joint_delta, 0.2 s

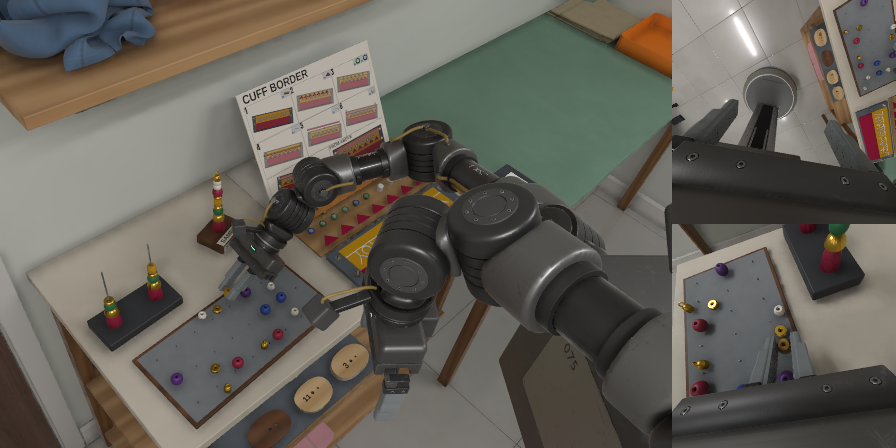R joints 36 70 -50 91 -37 3 -117, 568 -455 48, 58 41 -71, 57 -82 0, 17. L joints 156 -8 -116 95 -41 61 -154, 383 -56 446, 0 0 -100, 0 -100 0, 110. Torso joints 753. Base. Camera 536 291 1060, -15 -67 -73, -99 9 12

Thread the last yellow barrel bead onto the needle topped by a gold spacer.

R539504517535458455563495 L500500499500500500499500 B500500500
